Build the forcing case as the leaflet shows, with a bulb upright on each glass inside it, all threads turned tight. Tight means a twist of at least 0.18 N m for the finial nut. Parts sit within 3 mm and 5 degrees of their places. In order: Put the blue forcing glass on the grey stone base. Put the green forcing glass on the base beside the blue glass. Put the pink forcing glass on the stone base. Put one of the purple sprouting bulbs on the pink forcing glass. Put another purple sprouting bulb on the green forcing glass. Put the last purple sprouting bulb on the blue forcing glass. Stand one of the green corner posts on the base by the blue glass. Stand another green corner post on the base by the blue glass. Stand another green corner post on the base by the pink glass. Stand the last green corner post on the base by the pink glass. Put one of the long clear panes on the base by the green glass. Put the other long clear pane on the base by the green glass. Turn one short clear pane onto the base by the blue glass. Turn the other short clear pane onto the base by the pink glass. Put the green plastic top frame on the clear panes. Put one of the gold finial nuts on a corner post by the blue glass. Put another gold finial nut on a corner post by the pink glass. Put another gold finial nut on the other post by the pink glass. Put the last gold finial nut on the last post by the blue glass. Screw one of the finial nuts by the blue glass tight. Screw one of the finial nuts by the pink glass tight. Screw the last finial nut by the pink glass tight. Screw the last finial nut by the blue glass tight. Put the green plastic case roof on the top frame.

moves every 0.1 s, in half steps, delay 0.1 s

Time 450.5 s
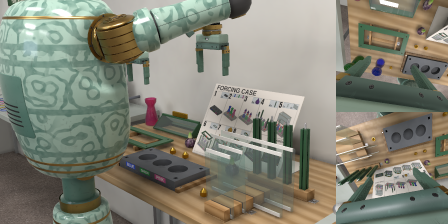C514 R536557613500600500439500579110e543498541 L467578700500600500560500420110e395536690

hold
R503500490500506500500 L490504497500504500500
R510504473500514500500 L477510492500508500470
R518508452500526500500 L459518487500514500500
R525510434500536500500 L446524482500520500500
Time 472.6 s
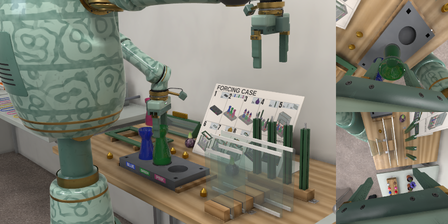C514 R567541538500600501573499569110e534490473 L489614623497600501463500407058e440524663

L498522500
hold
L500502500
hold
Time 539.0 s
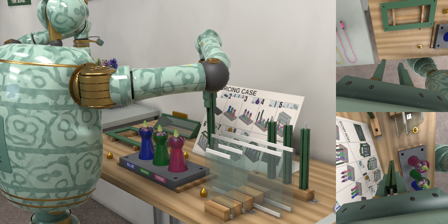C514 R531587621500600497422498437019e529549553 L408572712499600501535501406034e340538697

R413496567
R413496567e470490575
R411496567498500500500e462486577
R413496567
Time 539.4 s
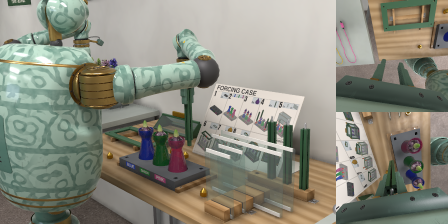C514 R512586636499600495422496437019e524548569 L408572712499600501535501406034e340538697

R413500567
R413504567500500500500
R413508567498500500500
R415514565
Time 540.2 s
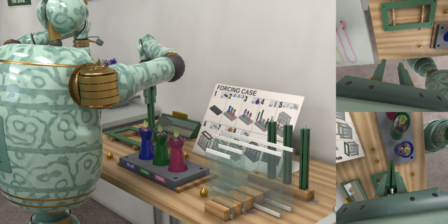C514 R478592662499600492422494437019e500549598 L408572712499600501535501406034e340538697

R500516498
R502504498
hold
hold
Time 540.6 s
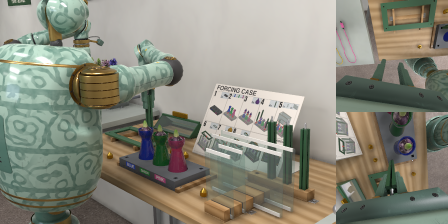C514 R477596663499600492422494437019e499552599 L408572712499600500535501406034e340538697

hold
R500504498498500500500
R498508496
R498510496
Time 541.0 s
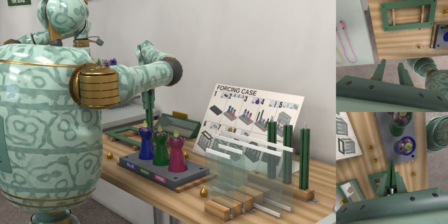C514 R477597663499600491422494437019e499552599 L408572712499600500535501406034e340538697

R500508498
R500504502
R500502506
R501502508
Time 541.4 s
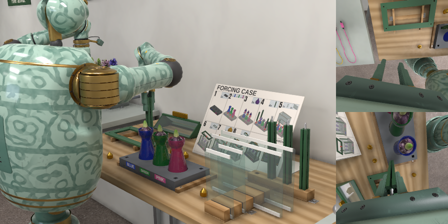C514 R477599663499600491422494437019e498553599 L408572712499600500535501406034e340538697

R501498508
R500498506
R500500504
R500502500506500500500
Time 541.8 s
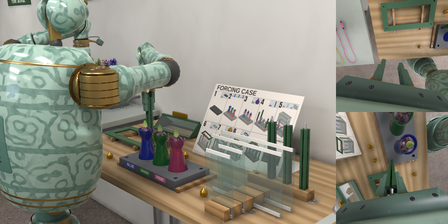C514 R477599665499599490422493437019e497552600 L408572712499600501535501406034e340538697

R500504496
R500506494508500501500
R499508492508500499500
R499508492508500499500
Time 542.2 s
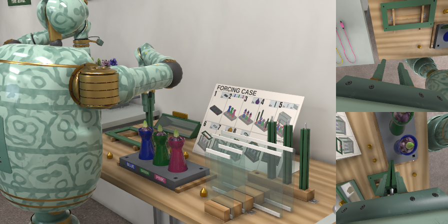C514 R477600663499600493422494437019e498554599 L408572712499600500535501406034e340538697

R499506492
R499504492506500500500
R499504492506500500500
R497506492506500500500
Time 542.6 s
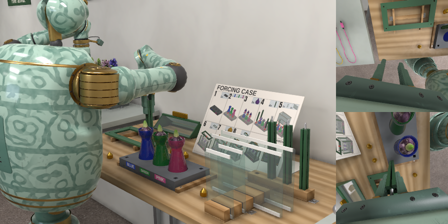C514 R477601662499600497422498437019e502556596 L408572712499600500535501406034e340538697

R497506492
R498508494
R500510496e504498498
R500508498
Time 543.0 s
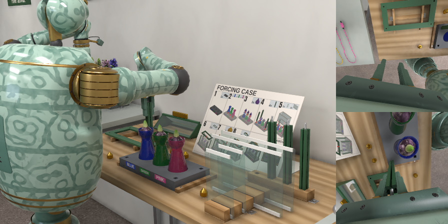C514 R477603661500600499422499437019e504559595 L408572712499600500535501406034e340538697

R500504498
R498502498
hold
hold
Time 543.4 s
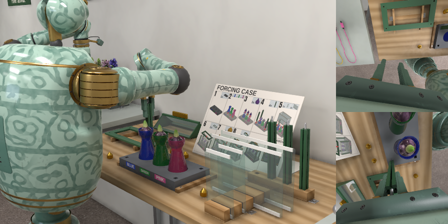C514 R477604661500600499422500437019e504558594 L408572712499600501535501406034e340538697

R500498500500500500500
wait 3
R500500498500500500518
hold
hold
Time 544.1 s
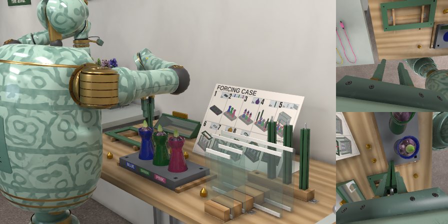C514 R477604661500600499422500437028e504558594 L408572712499600500535501406034e340538697

hold
R500496500
R500480498
R498456498
